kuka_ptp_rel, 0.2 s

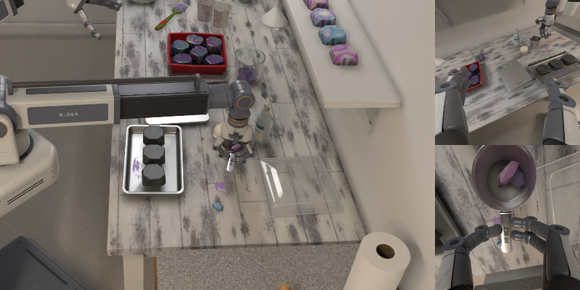R joints 37 87 216 0 -87 20, 560 -552 87, 0 0 -100, 54 -84 0, 11, tips 0 -16 130, 12 12 131, -12 12 131. L joints 3 100 17 54 -73 9, 585 5 317, 42 -76 -50, -90 -38 -20, 126, tips 0 75 145, 12 -74 147, -12 -74 147. Torso joints 715. Camera -533 -1256 1308, 61 43 -67, 63 -77 8

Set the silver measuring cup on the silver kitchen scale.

R: PTP_REL {A1 -1.33, A2 2.75, A3 -7.4, A4 -0.08, A5 -2.76, A6 0.35}
R: GRIP(0.0)
